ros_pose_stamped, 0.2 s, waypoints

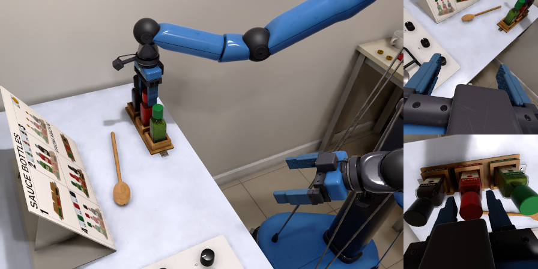R 642 -456 130, 0 0 -100, -3 100 0, 50. L 549 86 272, 51 -65 -57, -79 -62 0, 94. Base. Camera 998 424 876, -40 -61 -69, -88 48 8
right_pose: {position: {x: 0.6422, y: -0.4557, z: 0.1303}, orientation: {x: -0.016, y: 1.000, z: 0.000, w: 0.000}}
right_gripper: {position: 0.0503}
left_pose: {position: {x: 0.5490, y: 0.0859, z: 0.2724}, orientation: {x: 0.797, y: -0.387, z: 0.416, w: 0.203}}
left_gripper: {position: 0.0940}
base: {forward: 0.0000, left: 0.0000, turn_left: 0.000}

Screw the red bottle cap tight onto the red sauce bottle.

right_pose: {position: {x: 0.6411, y: -0.4562, z: 0.1618}, orientation: {x: -0.025, y: 1.000, z: -0.002, w: 0.004}}
left_pose: {position: {x: 0.5489, y: 0.0858, z: 0.2724}, orientation: {x: 0.797, y: -0.387, z: 0.416, w: 0.203}}
base: {forward: -0.0001, left: -0.0001, turn_left: 0.000}
